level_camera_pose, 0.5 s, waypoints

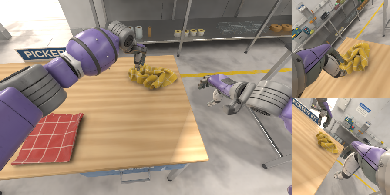R 233 420 341, -8 97 25, -25 -26 93, 59, tips 15 10 124, 21 84 125, 4 84 125, -13 85 121. L -30 424 526, 0 100 0, -36 0 -93, 26, tips 15 -26 125, 21 -67 125, 4 -67 125, -13 -68 122. Base. Head -5 52. Camera 1381, 0 79 62, 100 0 0
R558605335492597525475474593059t500500500i500500500m500500500r500500500 L492606381500600500464500407026t500500500i500500500m500500500r500500500 B500500500 E500500

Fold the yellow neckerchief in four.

R558624335492597524475475593059 L492625381500600500464500407026 E499500
